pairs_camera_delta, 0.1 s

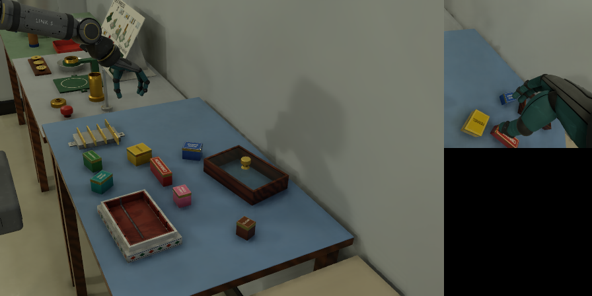R -252 -153 1353, -2 87 50, 89 -21 40, 46, tips 13 9 105, 20 66 106, 5 68 105. Base. Camera 771, 3 -87 -50

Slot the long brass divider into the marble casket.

position x=-35 y=+18 z=+70 rotation rx=+0.9 ry=+0.5 rz=-1.0 grip=-20 thumb thumb_x=+0 thumb_y=+11 thumb_z=+0 index index_x=+0 index_y=-9 index_z=+0 middle middle_x=+0 middle_y=-12 middle_z=+0 | base forward=+0 left=+0 turn_left=+0.0
